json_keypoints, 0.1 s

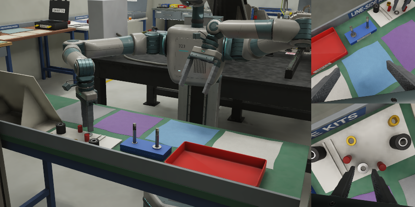R 649 -327 50, 0 0 -100, -64 -77 0, 46. L 482 86 226, 38 -24 -89, -53 -85 0, 128. Base. Camera 1837 370 645, -89 -30 -34, -32 95 1
{"right": {"points": [649.6, -327.1, 170.1, 670.2, -301.5, 50.1, 628.0, -351.9, 50.2]}, "left": {"points": [436.4, 114.7, 332.8, 443.4, 22.9, 226.0, 521.6, 148.5, 225.7]}, "base": [0.0, 0.0, 0.000]}

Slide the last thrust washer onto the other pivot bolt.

{"right": {"points": [649.0, -327.3, 145.9, 669.9, -302.0, 25.8, 627.7, -352.4, 25.9]}}
